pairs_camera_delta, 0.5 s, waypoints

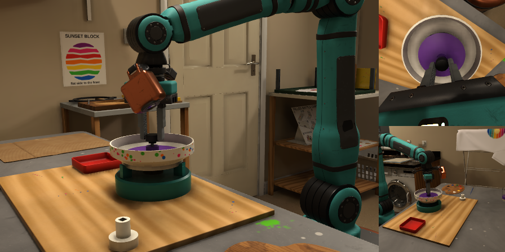R -85 19 895, 1 98 18, 96 4 -27, 31. Camera 316, -2 -98 -18

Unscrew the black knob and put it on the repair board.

position x=-4 y=-49 z=+4 rotation rx=+0.1 ry=+2.4 rz=+0.1 grip=-5
